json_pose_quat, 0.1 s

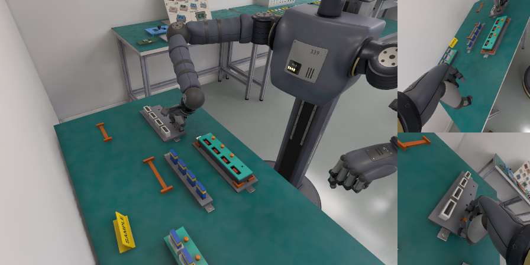R 467 -280 14, 0 0 -100, -13 -99 0, 1, tips 17 34 106, 18 57 108, 7 44 69, -10 40 61, -21 39 55. L 410 317 183, -1 1 -100, -74 67 2, 27, tips 15 -18 124, 15 -76 125, 7 -43 74, -10 -40 66, -21 -39 59. Base. Camera 919 356 646, -51 -57 -64, -75 66 1
{"right": {"position": [0.467, -0.280, 0.014], "rotation": [0.001, 0.998, -0.066, -0.001], "gripper": 0.001, "thumb": [0.017, 0.034, 0.106], "index": [0.018, 0.057, 0.108], "middle": [0.007, 0.044, 0.069], "ring": [-0.010, 0.040, 0.061], "little": [-0.021, 0.039, 0.055]}, "left": {"position": [0.410, 0.317, 0.183], "rotation": [0.002, 0.404, -0.915, -0.007], "gripper": 0.027, "thumb": [0.015, -0.018, 0.124], "index": [0.015, -0.076, 0.125], "middle": [0.007, -0.043, 0.074], "ring": [-0.010, -0.040, 0.066], "little": [-0.021, -0.039, 0.059]}, "base": [0.000, 0.000, 0.000]}

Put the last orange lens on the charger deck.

{"right": {"position": [0.466, -0.273, 0.028], "rotation": [0.001, 0.999, -0.051, -0.001], "gripper": 0.000, "thumb": [0.018, 0.037, 0.105], "index": [0.019, 0.053, 0.106], "middle": [0.007, 0.044, 0.066], "ring": [-0.010, 0.040, 0.060], "little": [-0.020, 0.040, 0.054]}, "left": {"little": [-0.022, -0.039, 0.060]}}
